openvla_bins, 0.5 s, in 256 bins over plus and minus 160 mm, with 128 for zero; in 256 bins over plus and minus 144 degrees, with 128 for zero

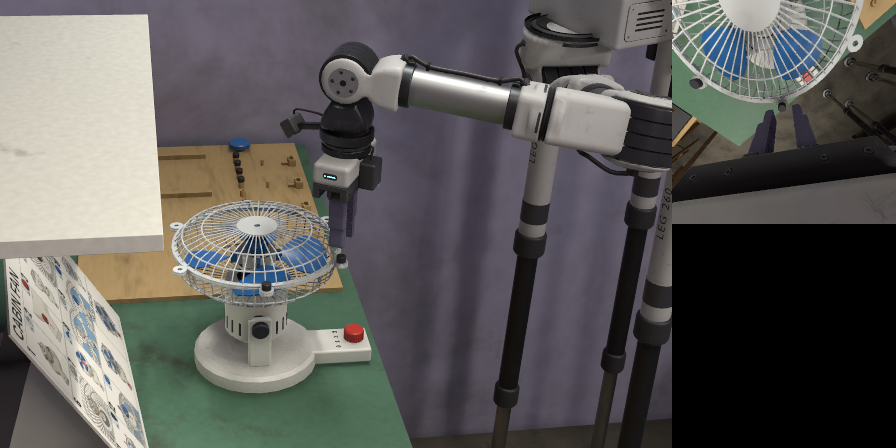R 8 11 1484, -4 88 47, 35 -43 83, 24. Base. Camera 930, 4 -89 -46

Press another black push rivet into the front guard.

104 84 193 128 124 126 55 128 128 128
